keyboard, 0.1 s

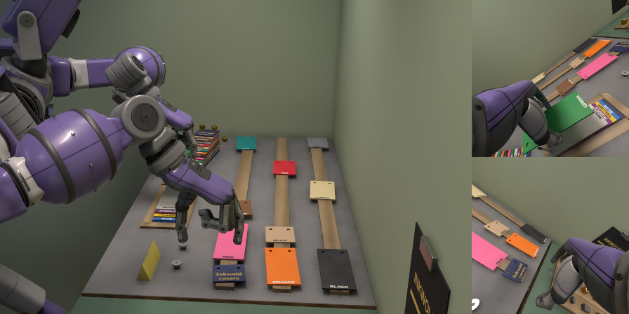R -41 437 804, 0 100 0, 100 0 -8, 49, tips 15 3 124, 15 90 126, 6 44 74, -10 40 66. L -135 456 1206, 2 100 0, -100 2 7, 36, tips 15 -12 124, 15 -79 125, 6 -45 63, -10 -42 56. Base. Camera 558, 0 35 94, 100 0 0

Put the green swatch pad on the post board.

R> x1 L> a1 f4 s1 x15
